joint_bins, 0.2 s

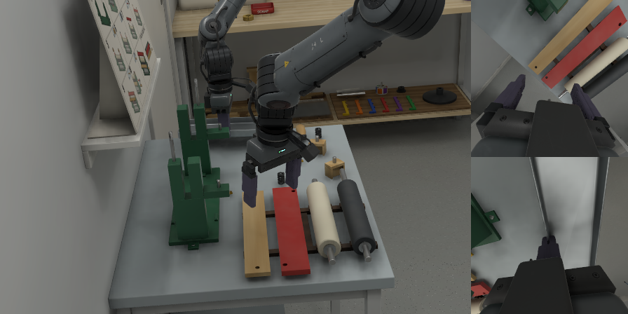R joints 17 44 -67 84 -43 -40 107, 285 -265 817, 0 0 -100, -9 -100 0, 2. L joints -33 64 -24 121 -34 -39 37, 178 307 943, 10 -14 -98, -82 -58 0, 94. Torso joints 674. Base. Camera 195 1562 1648, 3 -89 -45, -100 1 -9

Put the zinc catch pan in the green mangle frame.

124 130 119 144 134 118 116 0 128 128 128 128 128 128 128 255 128 128 128 128
